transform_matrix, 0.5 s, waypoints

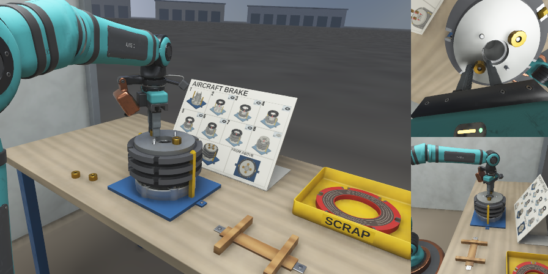R 665 -22 174, 0 0 -100, -79 -61 0, 31. Camera -147 -336 482, 92 18 -35, 21 -98 4
matrix: 0.608 -0.794 -0.001 0.665 -0.794 -0.608 0.002 -0.022 -0.002 -0.001 -1.000 0.174; gripper: 0.031

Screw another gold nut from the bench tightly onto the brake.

matrix: 0.899 -0.439 -0.002 0.665 -0.439 -0.899 0.001 -0.022 -0.002 0.000 -1.000 0.175
